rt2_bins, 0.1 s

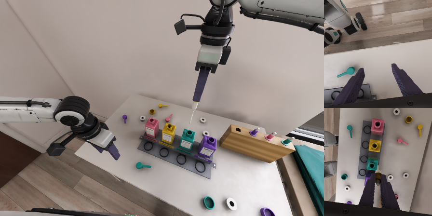R 462 -88 349, 0 0 -100, 96 -29 0, 14. L 321 250 128, 0 0 -100, 28 96 0, 72. Base. Camera 151 8 587, 71 7 -71, 10 -100 0

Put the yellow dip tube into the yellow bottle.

0 127 148 127 128 128 128 235 128 128 128 128 128 128 112 128 128 128
